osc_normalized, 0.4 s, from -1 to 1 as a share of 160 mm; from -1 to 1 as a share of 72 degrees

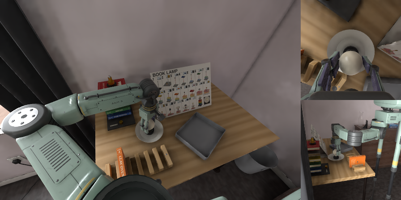R 577 -143 84, 0 0 -100, 50 -86 0, 62. Base. Head -20 44. Camera 233 -27 623, 68 -24 -70, -33 -94 0

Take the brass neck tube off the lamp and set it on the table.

[0.000, 0.000, 0.028, 0.000, 0.000, 0.000, -0.13, 0.000, 0.000, 0.000, 0.000, 0.000]
